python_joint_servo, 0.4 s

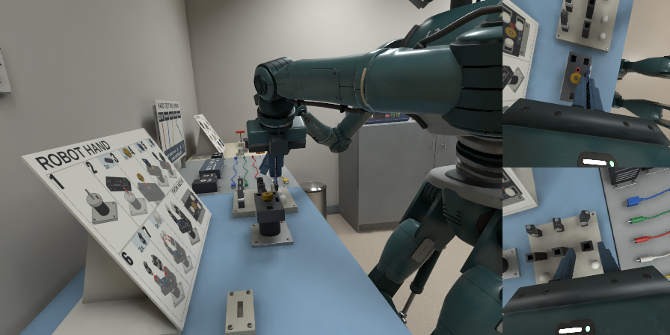R joints 20 40 -24 125 -150 94 39, 462 -240 94, 53 1 -85, 1 -100 -1, 42. L joints 76 38 -76 102 -86 71 -29, 456 51 158, 0 -48 -87, -100 0 0, 3. Torso joints 386. Base. Camera 520 631 301, -2 -97 -22, -100 4 -8
right.servo_j([0.356, 0.706, -0.424, 2.190, -2.615, 1.635, 0.682])
right.gripper.move(0.042)
left.servo_j([1.335, 0.670, -1.334, 1.788, -1.495, 1.247, -0.506])
left.gripper.move(0.003)
torso.move(0.386)
base.move(0.000, 0.000, 0.000)

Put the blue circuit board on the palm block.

left.servo_j([1.306, 0.661, -1.350, 1.788, -1.527, 1.217, -0.504])
left.gripper.move(0.000)
